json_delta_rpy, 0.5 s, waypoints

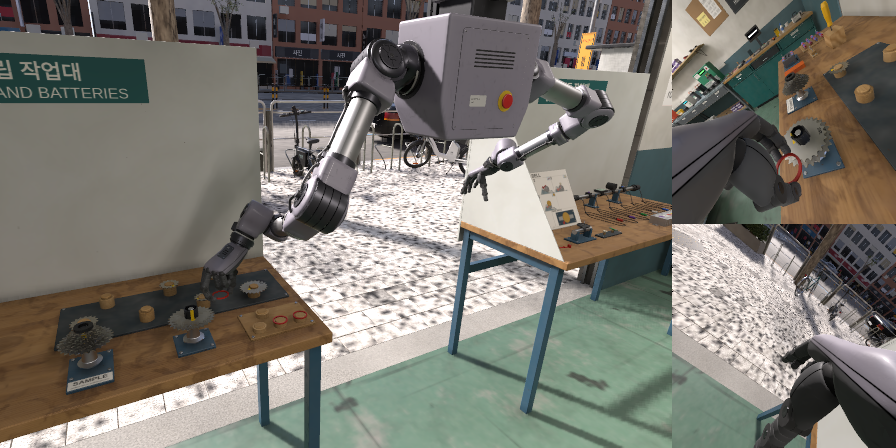R 372 -509 247, 0 0 -100, 100 0 0, 96, tips 15 -12 123, 26 105 124, 5 106 125, -16 106 122, -40 102 103. L 210 568 133, -1 2 -100, 28 -96 -2, 37, tips 15 -20 124, 23 -73 125, 5 -72 125, -12 -43 56, -28 -40 51. Base. Camera -771 770 666, 83 -46 -33, -48 -88 3

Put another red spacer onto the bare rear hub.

{"right": {"position": {"x": -0.4, "y": -0.2, "z": 0.0}, "rotation": {"roll": -0.1, "pitch": 0.0, "yaw": 0.0}}, "left": {"position": {"x": 11.3, "y": 72.6, "z": -10.5}, "rotation": {"roll": 0.0, "pitch": -0.2, "yaw": -16.2}, "grip": 0.24, "thumb": {"thumb_x": 0.9, "thumb_y": -8.6, "thumb_z": -1.4}, "index": {"index_x": 0.1, "index_y": 4.9, "index_z": -0.9}, "middle": {"middle_x": 0.0, "middle_y": 4.2, "middle_z": -1.1}, "ring": {"ring_x": 0.2, "ring_y": 0.8, "ring_z": 0.5}, "little": {"little_x": 0.4, "little_y": 0.7, "little_z": 0.5}}}
